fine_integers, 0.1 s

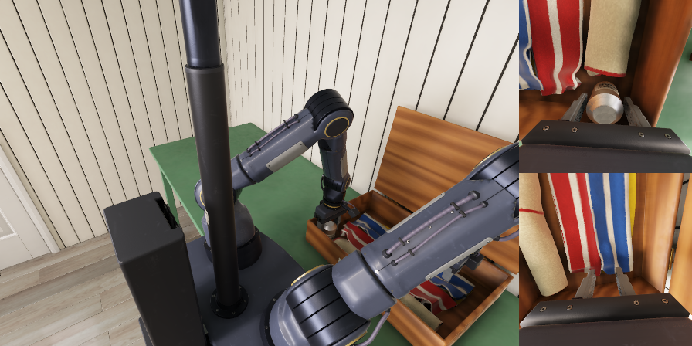R 557 -237 119, 21 0 -98, 98 -3 21, 36. L 438 123 53, 0 0 -100, -100 3 0, 67. Base. Camera -181 -370 794, 46 70 -55, 84 -55 -1
55696,-23664,11882,21404,20796,2199,3631,43785,12280,5314,-21902,22493,60,6699,0,0,0

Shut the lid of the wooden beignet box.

55690,-23663,11884,21403,20797,2201,3631,43756,12286,6250,-21905,22495,34,6699,-4,5,0
